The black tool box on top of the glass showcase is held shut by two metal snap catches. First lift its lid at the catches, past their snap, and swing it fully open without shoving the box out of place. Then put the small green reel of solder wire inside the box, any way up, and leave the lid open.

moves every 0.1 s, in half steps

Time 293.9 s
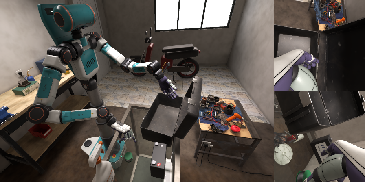C534 R474666363508589454599488494057t522498625i516602619m506539590r491535585l477537579e368607369 L556623421551533421480415451093t515510622i521397619m504395623r487394619l472398598e472603504

Rt490488496m500496495r501496493l506496493
Rt496494498i499500500r501497494l503497494
R502514490t498499498i500496501 L498498516500500498500
R502534474t498505499i500493502 L494496542498502494500
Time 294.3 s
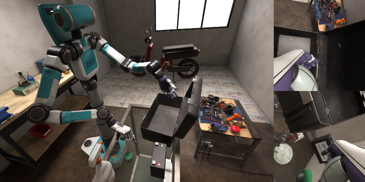C534 R475668361508589454599488493061t516492622i516600619m506536587r492532578l481533572e368608369 L556623423551533421479415452093t515510622i521397619m504395623r487394619l472398598e472604505

R504548466t499509500i500491503 L492494564498504492500
R504552464t499511500 L492492578498506490500e488530578
R504550466t500511500i500493501 L492494582498506488500e486528586
R502544474t500511500i500493501 L492496584496506490500e480526584
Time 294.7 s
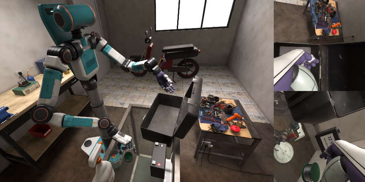C534 R475680354508589454599488493043t515505622i516591622m506536587r492532578l481532571e370611371 L554622441550527418471416454093t515510622i521397619m504395623r487394619l472398598e469611521

R502534482t500510500i499491501 L490498584496506490500e476522582
R502522486t500508500i499492501 L490500584498506488500e474516582
R500512494t500506500i500491501 L492504584498506488500e470512582
R500504498t500504500i500491500 L492506584496506490500e468508580
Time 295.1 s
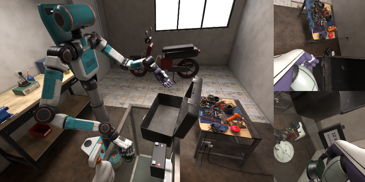C534 R476684351508589454599488494029t515515622i515580623m506536587r492532578l481532571e372612373 L553622459549521415462418457093t515510622i521397619m504395623r487394619l472398598e464615540

R500500500t500504500i500490500 L490504584496504490500e466504580
Rt500505500i500490500 L490504584498504488500e466500580
Rt500506500i500490500 L492504584498506488500
Rt500499500i500497500m500500499l501500499 L492504582498506490500
